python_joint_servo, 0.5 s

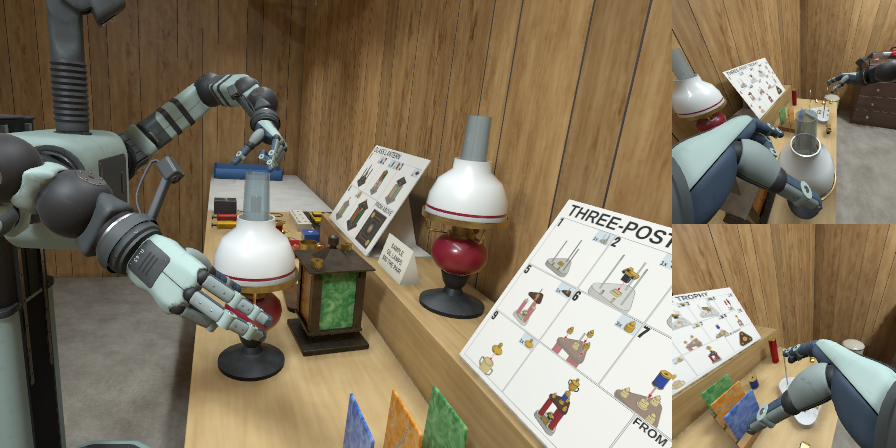R joints 150 107 68 107 67 26 -14, 467 -556 299, 77 28 -57, 36 -93 2, 81, tips 12 -10 103, 20 89 104, 5 90 105, -8 34 55. L joints 135 26 68 100 18 -30 -4, 433 -89 384, -42 -53 -73, -79 61 0, 59, tips 13 11 103, 13 -85 105, 6 -36 63, -9 -34 55. Torso joints 709. Base. Camera 507 -987 502, 11 96 -25, 99 -9 8
right.servo_j([2.625, 1.862, 1.187, 1.875, 1.175, 0.455, -0.249])
right.gripper.move(0.081)
right.move_thumb(0.012, -0.010, 0.103)
right.move_index(0.020, 0.089, 0.104)
right.move_middle(0.005, 0.090, 0.105)
right.move_ring(-0.008, 0.034, 0.055)
left.servo_j([2.356, 0.455, 1.188, 1.741, 0.308, -0.525, -0.077])
left.gripper.move(0.059)
left.move_thumb(0.013, 0.011, 0.103)
left.move_index(0.013, -0.085, 0.105)
left.move_middle(0.006, -0.036, 0.063)
left.move_ring(-0.009, -0.034, 0.055)
torso.move(0.709)
base.move(0.000, 0.000, 0.000)

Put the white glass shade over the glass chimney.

right.move_thumb(0.012, -0.010, 0.104)
right.move_index(0.021, 0.089, 0.104)
left.servo_j([2.504, 0.712, 1.147, 1.992, 0.398, -0.474, -0.014])
left.move_index(0.013, -0.088, 0.104)
left.move_middle(0.006, -0.036, 0.062)
left.move_ring(-0.009, -0.034, 0.056)
